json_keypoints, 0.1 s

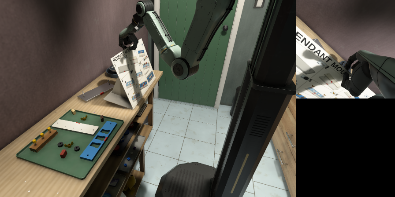R 549 -216 266, -2 -26 -97, 100 -8 0, 0, tips 22 49 128, 28 67 131, 8 54 76, -13 51 68. Base. Camera 65 713 585, 32 -78 -54, -93 -37 -2
{"arm": {"points": [550.9, -184.6, 382.3, 538.9, -215.1, 266.4, 558.8, -216.8, 266.5], "thumb": [22.2, 49.3, 127.8], "index": [28.3, 67.0, 130.5], "middle": [8.0, 53.9, 76.0], "ring": [-13.5, 51.3, 67.6]}, "base": [0.0, 0.0, 0.000]}

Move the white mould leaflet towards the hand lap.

{"arm": {"points": [515.6, -191.3, 400.2, 503.2, -221.6, 284.3, 523.1, -223.3, 284.4], "thumb": [25.4, 62.6, 120.5], "index": [27.3, 53.4, 122.0], "middle": [8.0, 54.2, 76.0], "ring": [-13.5, 50.7, 67.6]}, "base": [0.0, 0.0, 0.001]}
